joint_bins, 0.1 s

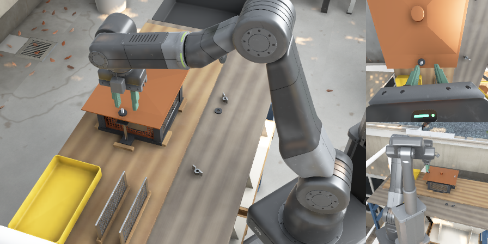R joints 52 32 71 0 76 87, 333 -456 1029, 0 0 -100, -66 75 1, 38. Torso joints 418. Camera 689 357 1894, -37 -57 -73, -83 55 -1

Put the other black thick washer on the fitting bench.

128 131 127 127 125 132 87 128
